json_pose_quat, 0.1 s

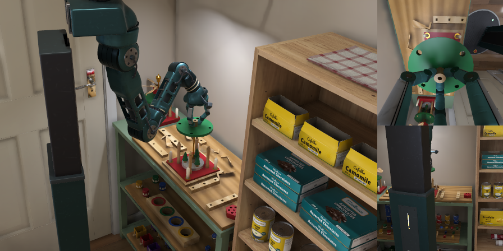R 411 182 255, 3 5 -100, -97 23 -1, 17, tips 0 -17 153, 14 8 152, -14 8 153. Base. Camera -140 -1405 1193, 27 82 -50, 96 -29 4
{"arm": {"position": [0.411, 0.182, 0.255], "rotation": [0.024, -0.620, 0.784, 0.010], "gripper": 0.017, "thumb": [0.000, -0.017, 0.153], "index": [0.014, 0.008, 0.152], "middle": [-0.014, 0.008, 0.153]}, "base": [0.000, 0.000, 0.000]}

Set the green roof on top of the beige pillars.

{"arm": {"position": [0.411, 0.182, 0.236], "gripper": 0.002, "thumb": [0.000, 0.000, 0.144], "index": [-0.004, -0.004, 0.141], "middle": [0.006, -0.006, 0.140]}}
